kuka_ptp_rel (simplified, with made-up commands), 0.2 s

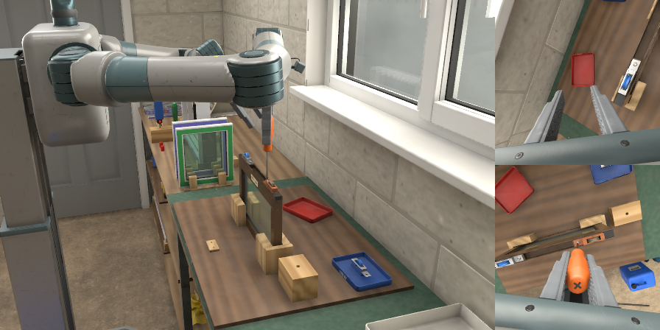R joints 93 42 -86 114 -85 95 97, 545 -195 376, 0 0 -100, -42 -91 0, 27. L joints 76 32 -75 127 -127 92 25, 597 68 356, 52 -17 -83, -78 -48 -39, 46. Torso joints 832. Base. Camera 122 -1388 782, 27 89 -36, 95 -30 -1

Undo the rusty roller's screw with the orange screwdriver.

R: PTP_REL {A1 -0.39, A2 0.20, A3 -0.15, A4 0.28, A5 -0.39, A6 -0.46, A7 16.50}
R: GRIP(17.1)
